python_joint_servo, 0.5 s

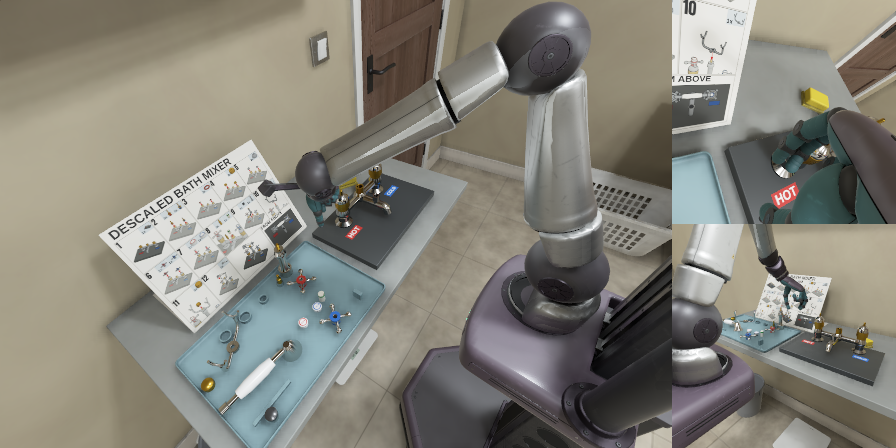R joints 0 25 29 100 -58 59 102, 550 97 975, 0 -1 -100, 71 -70 1, 37, tips 15 21 124, 23 73 126, 6 73 126, -10 40 66, -22 39 59. Torso joints 632. Base. Camera 121 470 1504, 50 -50 -71, -76 -65 -9
arm.servo_j([0.002, 0.440, 0.508, 1.739, -1.012, 1.035, 1.783])
arm.gripper.move(0.037)
arm.move_thumb(0.015, 0.021, 0.124)
arm.move_index(0.023, 0.073, 0.126)
arm.move_middle(0.006, 0.073, 0.126)
arm.move_ring(-0.010, 0.040, 0.066)
arm.move_little(-0.022, 0.039, 0.059)
torso.move(0.632)
base.move(0.000, 0.000, 0.000)

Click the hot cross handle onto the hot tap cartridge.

arm.servo_j([-0.347, 0.779, 0.443, 1.331, -0.824, 1.561, 2.389])
arm.move_thumb(0.015, 0.022, 0.124)
arm.move_index(0.023, 0.073, 0.125)
arm.move_middle(0.006, 0.073, 0.125)
arm.move_ring(-0.010, 0.041, 0.066)
arm.move_little(-0.021, 0.039, 0.059)
